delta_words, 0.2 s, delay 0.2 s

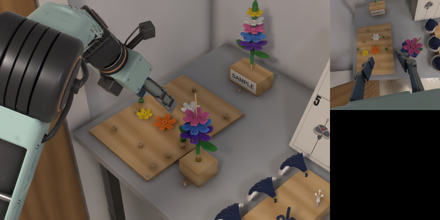R -63 727 867, 34 85 41, 77 -1 -63, 69. Base. Camera 919, -4 66 75, 100 6 0

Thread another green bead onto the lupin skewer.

R left 30 down 50 away 79 tipaway 1 ccw 6 B500500500
